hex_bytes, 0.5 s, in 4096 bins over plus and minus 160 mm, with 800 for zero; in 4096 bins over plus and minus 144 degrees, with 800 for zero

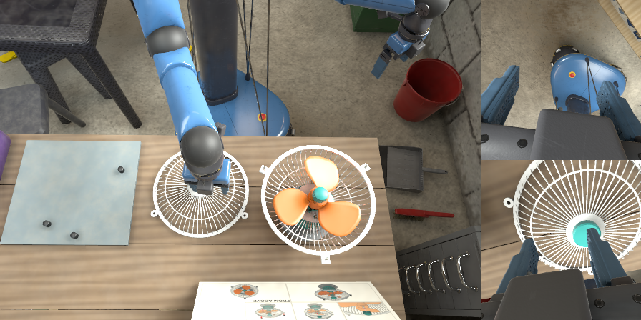R -58 799 264, 1 100 0, -100 1 9, 60. L 439 817 637, 0 100 0, -82 0 -57, 94. Base. Camera 918, 1 92 38, 100 -2 0

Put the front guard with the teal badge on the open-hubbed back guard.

6CC9A99437FF80274E5CE800800800800800800000800800800
